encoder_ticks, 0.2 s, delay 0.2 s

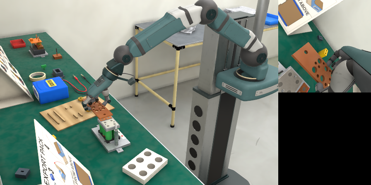R joints 104 47 72 23 -17, -114 -695 149, -18 0 -98, -2 -100 0, 32, tips 15 15 111, 15 79 111, 7 45 63. Torso joints 657. Base. Camera 822 -1130 776, -73 49 -48, 56 83 1
3237,2578,2873,2305,1857,32,15,15,111,15,79,111,7,45,63,657,0,0,2048

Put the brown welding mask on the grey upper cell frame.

3237,2579,2872,2306,1857,16,16,24,109,16,70,109,7,45,63,657,40,0,2043
